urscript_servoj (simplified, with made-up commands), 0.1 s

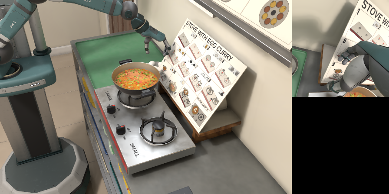R joints -69 34 76 33 11, 282 648 217, -10 6 -99, 49 87 0, 61, tips 15 9 124, 21 85 125, 4 84 125. Torso joints 611. Base. Camera 1321 162 887, -71 30 -63, 38 92 0
servoj([-1.2090, 0.5895, 1.3248, 0.5721, 0.1844])
rq_move(94)
set_thumb([0.015, 0.009, 0.124])
set_index([0.021, 0.085, 0.125])
set_middle([0.004, 0.084, 0.125])
set_torso([0.611])
set_base([0.000, 0.000, 0.0000])

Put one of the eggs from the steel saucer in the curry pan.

servoj([-1.2085, 0.5903, 1.3238, 0.5726, 0.1845])
rq_move(92)
set_thumb([0.015, 0.008, 0.124])
set_middle([0.004, 0.085, 0.125])
set_base([-0.050, 0.000, 0.0009])
